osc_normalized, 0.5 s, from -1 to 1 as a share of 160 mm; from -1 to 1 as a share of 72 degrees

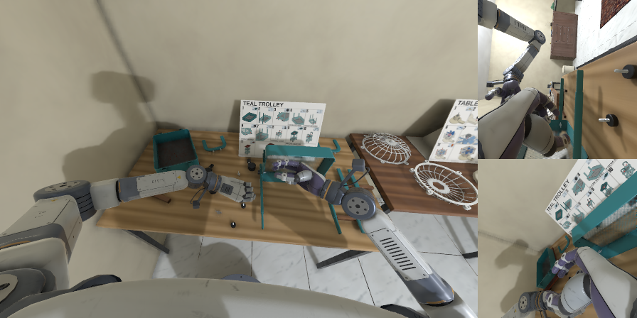R 439 -92 270, 0 100 0, 94 0 -35, 34, tips 15 22 124, 24 71 125, 6 71 125, -9 40 66, -22 39 60. L 447 -7 103, 47 -60 -65, 61 75 -25, 23, tips 15 -20 125, 15 -73 125, 6 -44 74, -10 -40 66, -22 -39 60. Base. Head 5 49. Camera 127 6 678, 65 5 -76, 8 -100 0

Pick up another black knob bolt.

[0.000, 0.000, 0.000, 0.000, 0.000, 0.000, 0.29, 0.000, 0.000, 0.000, 0.000, 0.000, 0.000, 0.000, 0.000, 0.000, 0.000, 0.000, 0.000, 0.000, 0.000, 0.000, -0.039, 0.069, -0.063, 0.180, 0.202, -0.021, 0.53, 0.000, 0.000, 0.000, 0.000, 0.000, 0.000, 0.000, 0.000, 0.000, 0.000, 0.000, 0.000, 0.000, 0.000, 0.000, 0.000, 0.000, 0.000, 0.000, 0.000]
